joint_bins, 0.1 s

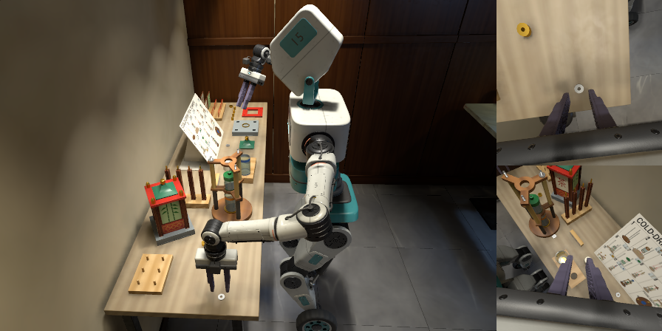R joints 124 86 -84 127 -64 89 3, 360 -279 367, 36 35 -87, 71 -71 0, 28. L joints 83 85 -99 96 -92 74 -79, 384 511 61, 0 0 -100, -100 0 0, 40. Torso joints 339. Base. Camera 215 1249 1060, 7 -83 -56, -100 -6 -3

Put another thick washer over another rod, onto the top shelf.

128 128 128 128 128 128 128 56 126 127 127 127 128 126 128 80 128 128 128 128
